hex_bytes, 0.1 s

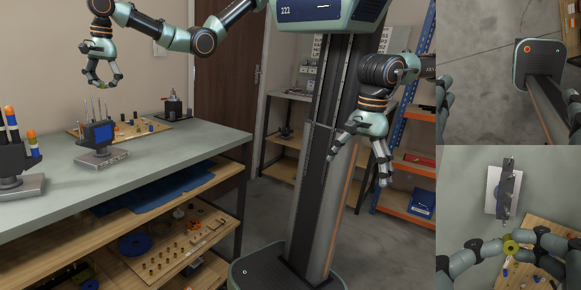R -352 142 835, -9 100 3, -96 -9 26, 8, tips 0 -13 129, 12 11 131, -12 12 131. L 357 274 596, 0 100 0, -52 0 85, 126, tips 0 75 145, 12 -74 147, -12 -74 147. Base. Camera 1226, 1 36 93, 100 -4 0

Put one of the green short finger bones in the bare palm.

8027F2853800800800FFF800800800800800800800800800800800800800800800000800800800800800800800800800800800800
